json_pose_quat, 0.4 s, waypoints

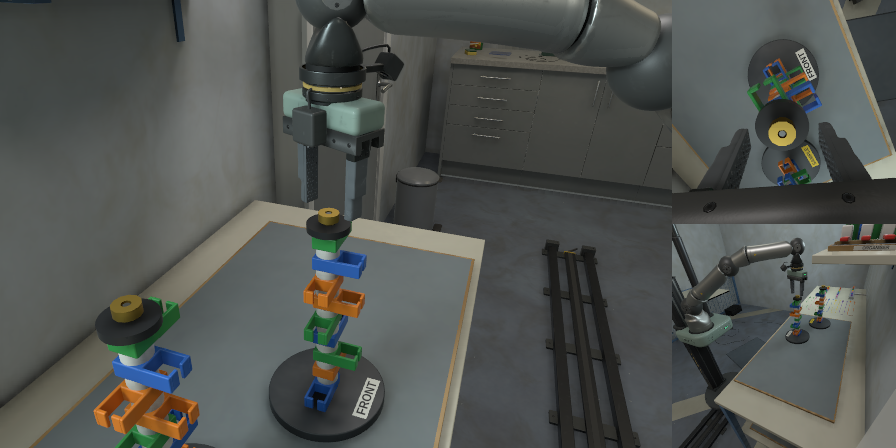R 663 242 327, 0 0 -100, -91 42 0, 60. Base. Camera 496 734 566, 27 -84 -46, -95 -32 2
{"arm": {"position": [0.663, 0.242, 0.327], "rotation": [0.001, -0.540, 0.841, 0.001], "gripper": 0.060}, "base": [0.000, 0.000, 0.000]}

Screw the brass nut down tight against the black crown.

{"arm": {"position": [0.604, 0.220, 0.361], "rotation": [0.001, -0.543, 0.840, 0.001]}, "base": [0.000, -0.001, 0.000]}
